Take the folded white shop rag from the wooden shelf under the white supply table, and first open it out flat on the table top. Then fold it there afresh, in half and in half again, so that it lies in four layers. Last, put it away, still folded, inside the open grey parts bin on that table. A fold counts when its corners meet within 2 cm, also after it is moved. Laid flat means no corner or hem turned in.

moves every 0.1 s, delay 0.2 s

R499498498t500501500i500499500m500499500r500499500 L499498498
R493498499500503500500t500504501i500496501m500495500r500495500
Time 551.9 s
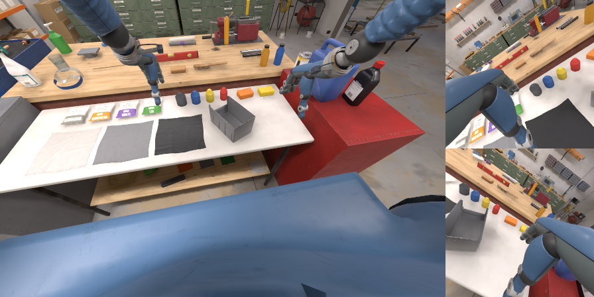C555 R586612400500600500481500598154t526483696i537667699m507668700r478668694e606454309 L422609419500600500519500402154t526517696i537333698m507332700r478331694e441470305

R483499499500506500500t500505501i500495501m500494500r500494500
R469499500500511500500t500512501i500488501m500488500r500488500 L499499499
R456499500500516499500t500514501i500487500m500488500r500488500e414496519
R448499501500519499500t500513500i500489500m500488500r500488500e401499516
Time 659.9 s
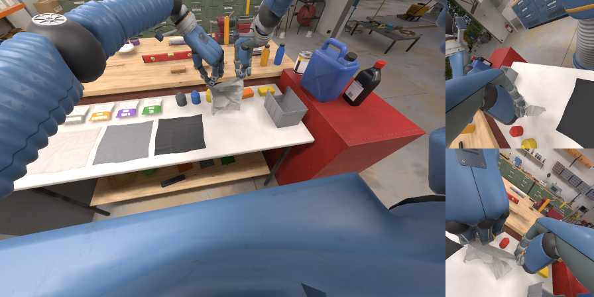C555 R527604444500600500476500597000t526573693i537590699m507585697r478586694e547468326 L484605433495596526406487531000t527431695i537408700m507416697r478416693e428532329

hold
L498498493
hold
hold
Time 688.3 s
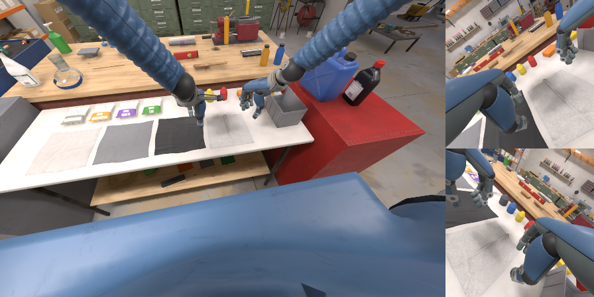C555 R542638414499600501446499584059t527532698i537616700m507617700r478615694e605485337 L474636395500600501512501401044t527460698i537390700m507390700r478389693e431480313

R516499494500521498500t500504500i500496500m500495500r500496500 L515505505i500501500r500501500
R513499495500517499500t500505500 L512503505501498499500
R509499496499512499500t500501500m500499500 L508502503
Rt500505499i500497499m500498499
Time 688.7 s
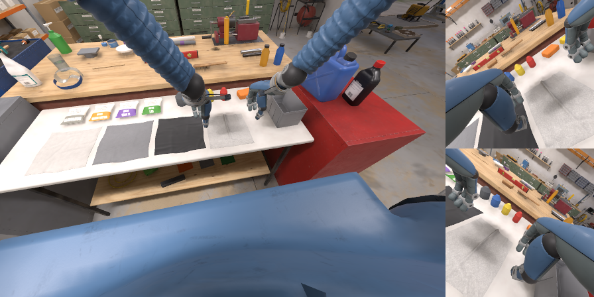C555 R548638412499600501470498595048t527537698i537610700m507611700r478610694e595478336 L480639398500600500515500401043t527460698i537391700m507390700r478390693e438483314

Rt500502500i501500500m500499500
Rt500503500i500499500m500499500
Rt500505499i500498500m500499500 L499498498500500500500
Rt499500500i500501500m500501500
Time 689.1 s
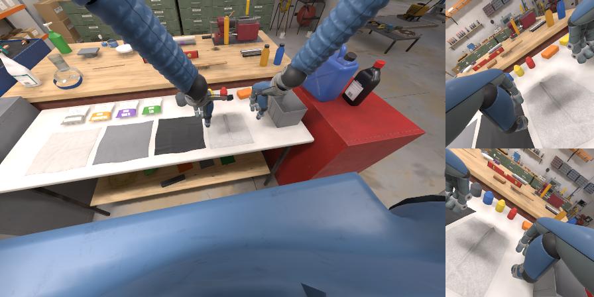C555 R550638412499600500478499598042t527540698i537608700m507609699r478610694e590476335 L481639399500600501516501401043t527460698i537391700m507390700r478390693e440485315

Rm500501500
hold
R499499500t500499500 L499500499e498508505
R493504505500499500500 L500504506e491517511
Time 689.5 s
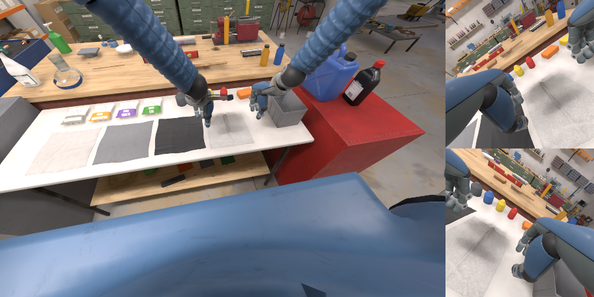C555 R550638412500600500478500597042t526541698i537609700m507609699r478610694e589476335 L481639398500600501516501401043t527460698i537391700m507390700r478390693e440484315

R486510511 L501510514500501500500e484528516
R476519521501497500500 L501519526501502500500e488538520
R469526528501497499500 L501527536501503500500e496546522
R465530533501496500500 L502530542501504499500e504550522
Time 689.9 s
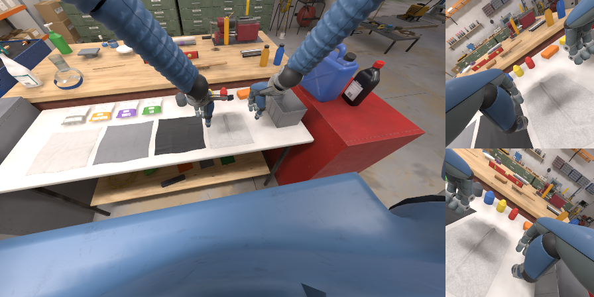C555 R547641415500600500477500597043t526541698i537609700m507610699r478610694e587478337 L482641402500600501515501401043t527460698i537391700m507390700r478390693e437487317

R463530533502496500500 L503531543502504499500e507551520
R469530528 L503529537503504500500e507550517
R475528521503498500500 L503527528503503500500e499550516
R484523511 L501522517e492544513
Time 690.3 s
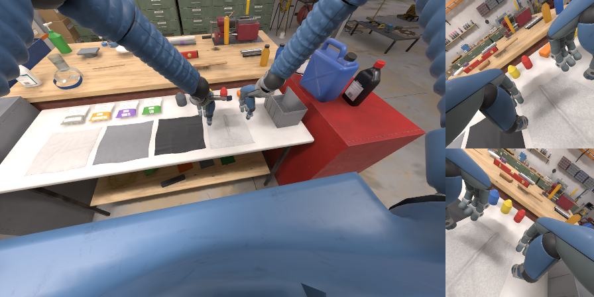C555 R536651425500600499472501596043t526541698i537609700m507610699r478610694e578489344 L483652415500600500511500401043t527460698i537391700m507390700r478390693e437501322

R492517504502499501500 L500517508e489534509
R497509500 L499510502e492524506
R500503499
hold
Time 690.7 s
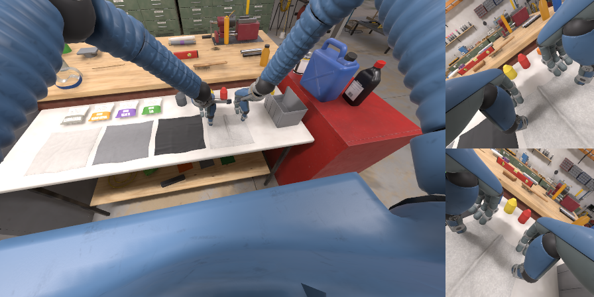C555 R531659429500600500471500596043t526541698i537609700m507610699r478610694e573498349 L484660421499600501509501400043t527460698i537391700m507390700r478390693e436513326

L499499498
hold
hold
R500503500 L498503498
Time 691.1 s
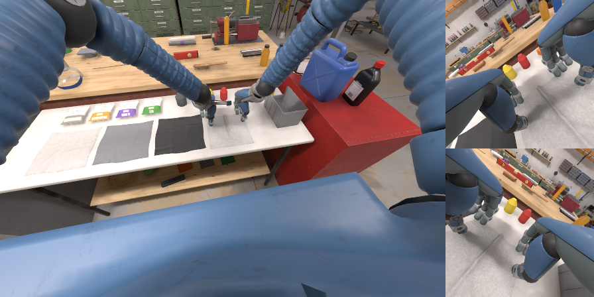C555 R531660429500600501471499596043t526541698i537609700m507610699r478610694e574500350 L484661421500600502509502400043t527460698i537391700m507390700r478390693e435515327

R500507500 L497506497
R500508499 L497506497
hold
hold
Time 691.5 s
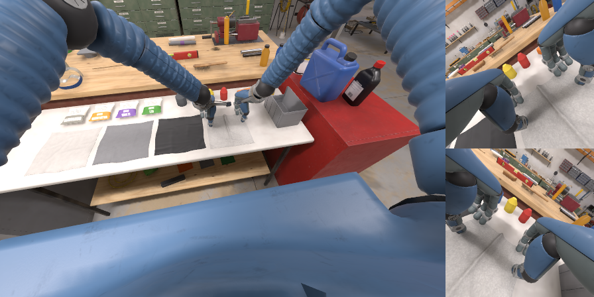C555 R531661430500600501471499596043t526541698i537609700m507610699r478610694e575501350 L483662421500600502509502400043t527460698i537391700m507390700r478390693e435516327

hold
L499500498
hold
hold
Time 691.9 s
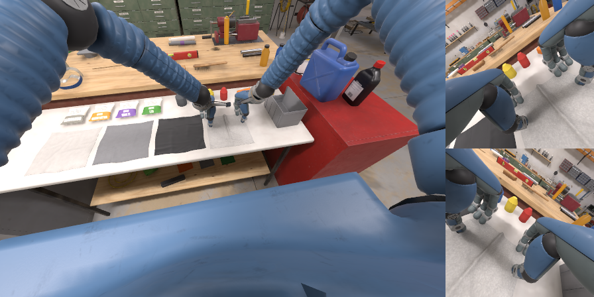C555 R531663430500600501471499596042t526541698i537609700m507610699r478610694e575502351 L483663421500600502509502400043t527460698i537391700m507390700r478390693e435516327

Rt500499501
R501499499 L498500498t499499500
R503499499 L497500498
R506500500 L496500497
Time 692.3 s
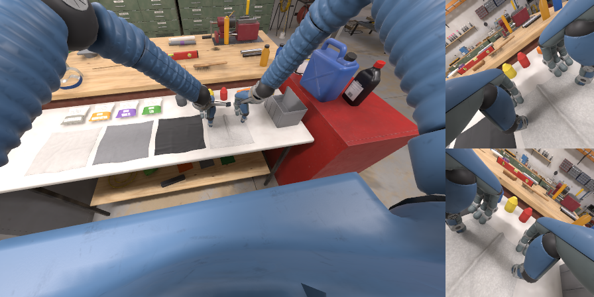C555 R531663430500600501471499596042t526541698i537609700m507610699r478610694e575502351 L483663421500600502509502400043t527460698i537391700m507390700r478390693e435516327

R507500500 L495500497
R508500500 L495500497t499500500
R508500500 L494500497
R506500499 Lt499501500
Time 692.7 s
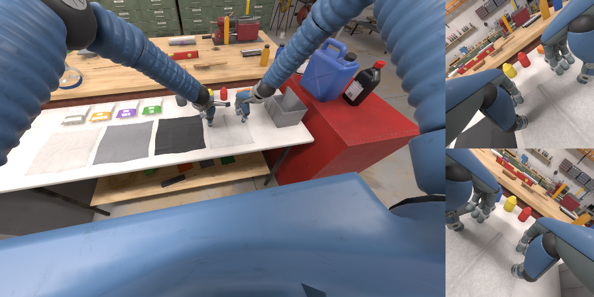C555 R533662430500600501471499596043t527541698i537609700m507610699r478610694e576502351 L482663421500600502509502400042t527458698i537391700m507390700r478390693e434516327

R504500499
R502498499t498498499 L497497498
R501494498 L497493498t498502500
R501487498 L498487497
